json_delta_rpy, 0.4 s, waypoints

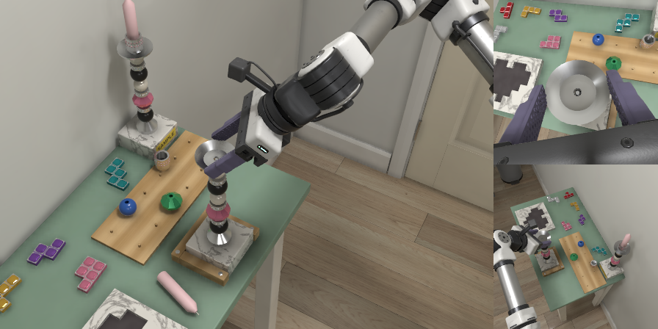R 740 200 265, 65 20 -73, 29 -96 0, 63. Camera 447 782 977, 26 -61 -75, -92 -40 1

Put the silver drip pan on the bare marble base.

{"arm": {"position": {"x": -0.1, "y": -0.3, "z": -5.9}, "grip": 0.52}}
